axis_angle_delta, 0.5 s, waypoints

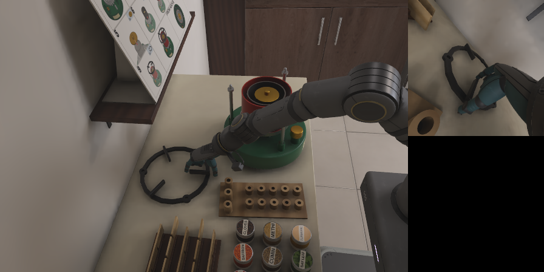R 622 -82 19, 14 0 -99, 99 4 14, 50, tips 13 -3 105, 13 81 105, 5 36 62. Base. Camera 451 492 775, 17 -68 -71, -98 -16 -9

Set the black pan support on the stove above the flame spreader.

position: 0.0 0.1 -0.1; gripper: 2.4; thumb: 0.0 0.9 0.0; index: 0.0 -1.3 0.0; middle: 0.0 0.0 0.0
base: 0.0 0.0 0.0
